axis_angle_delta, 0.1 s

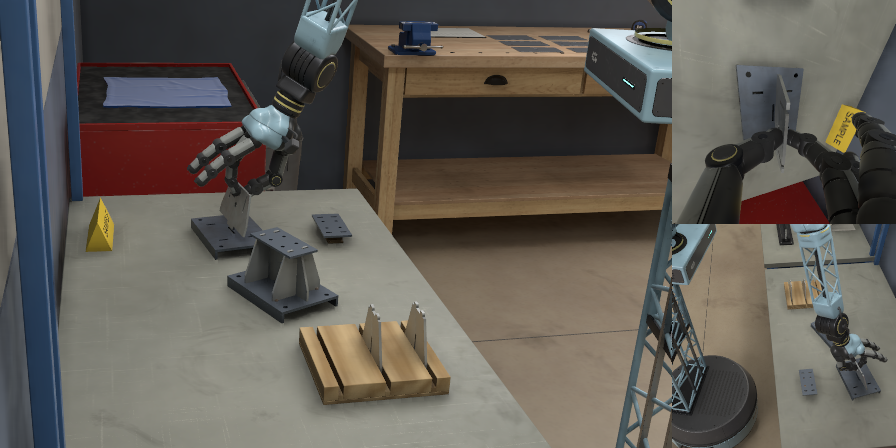R 798 -174 110, 44 10 -89, 81 38 45, 0, tips 0 -12 175, 30 97 176, 0 8 177, -30 97 176. Camera 634 1541 722, -1 -93 -37, -100 -1 5

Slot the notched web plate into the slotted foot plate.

position: 0.0 0.0 -0.4; rotation: 0.15 -0.99 -0.02 0.1; thumb: 0.0 2.7 -1.6; index: 0.0 0.0 0.0; middle: 0.0 -4.2 -2.8; ring: 0.0 0.0 0.0
